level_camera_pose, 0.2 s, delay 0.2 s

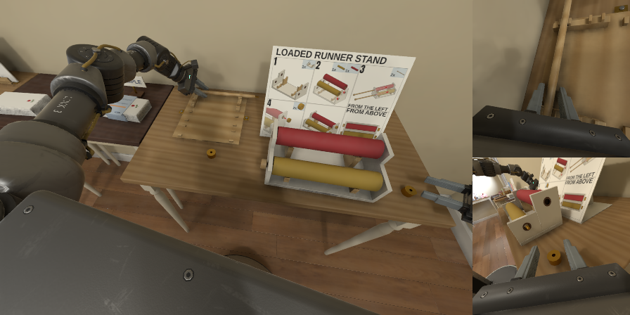R 550 474 237, -74 29 60, 63 0 78, 48. L -144 500 730, 59 76 27, -14 42 -90, 27. Base. Camera 525, 0 81 59, 100 0 0
R637618309426529560563500578048 L464625432559576527486542410027 B500500500

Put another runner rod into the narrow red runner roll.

L464625432559576527487542410000
